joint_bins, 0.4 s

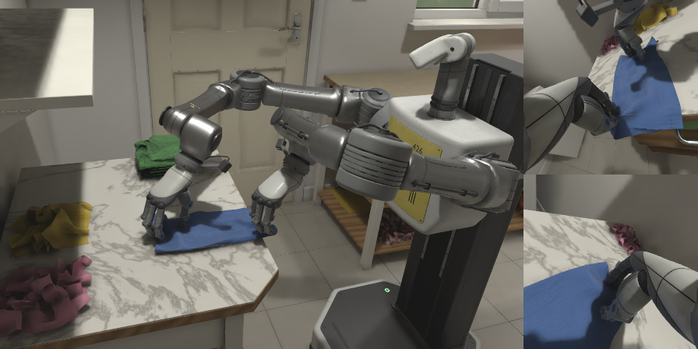R joints 89 42 -74 74 -101 57 -152, 735 -19 816, 1 0 -100, 89 46 2, 47, tips 13 18 134, 25 81 135, 6 82 135, -11 76 131. L joints 106 39 -84 114 -108 99 -59, 523 36 827, 7 3 -100, -89 -44 -7, 0, tips 18 -46 132, 25 -59 135, 6 -58 134, -11 -54 132. Torso joints 477. Base. Camera 841 865 1457, -30 -82 -49, -95 32 5

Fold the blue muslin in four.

128 128 128 128 128 128 129 115 128 128 128 128 128 128 128 128 128 128 128 128 128 128 128 127 130 129 129 0 128 128 128 128 128 128 128 128 128 128 128 128 128 128 128 128
